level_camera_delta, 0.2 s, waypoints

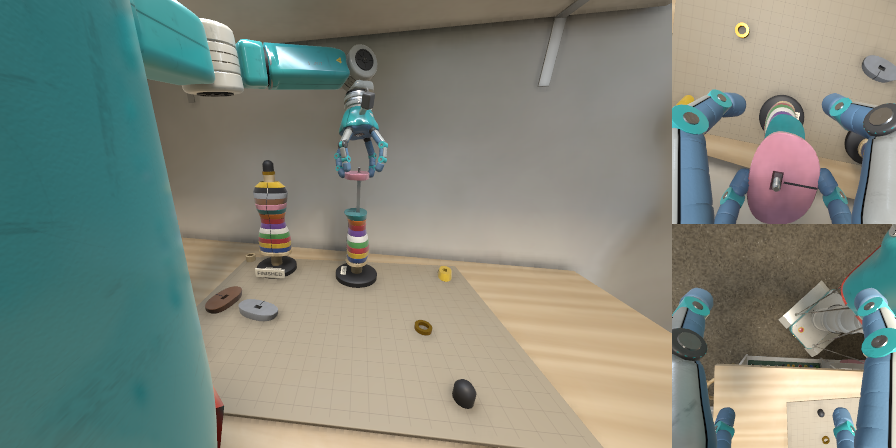R 320 -176 -142, -12 94 -33, -63 19 75, 126, tips 0 -73 123, 72 0 123, 0 72 123, -72 0 123. L 52 42 508, 3 96 -28, -63 -20 -75, 79, tips 0 46 123, 46 0 123, 0 -47 123, -46 0 123. Base. Head 56 18. Camera 334, 0 31 95, 100 0 0

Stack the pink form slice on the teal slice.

R500500500r500500500 L501516499512500502485t500500500i500500500m500530492r530500492 B500500500 E499500
